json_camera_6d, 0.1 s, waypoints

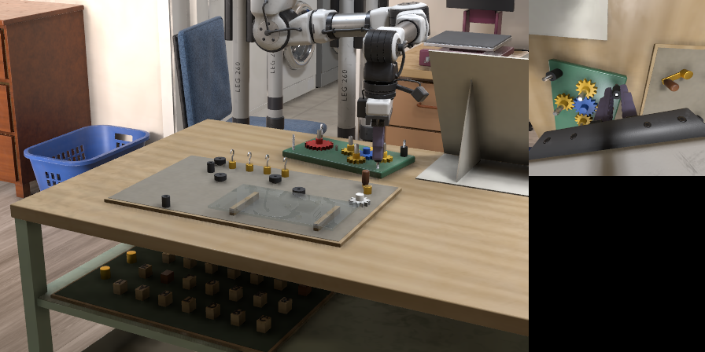R 238 -49 1841, 1 95 32, -20 31 -93, 14. Base. Camera 604, -1 -95 -32
{"arm": {"position": [0.238, -0.049, 1.841], "rotation": [0.979, 0.056, -0.195, -0.202, 0.314, -0.928], "gripper": 0.014}, "base": [0.000, 0.000, 0.000]}

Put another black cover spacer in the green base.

{"arm": {"position": [0.238, -0.033, 1.847], "rotation": [0.979, 0.056, -0.195, -0.203, 0.313, -0.928], "gripper": 0.000}, "base": [0.000, 0.000, 0.000]}
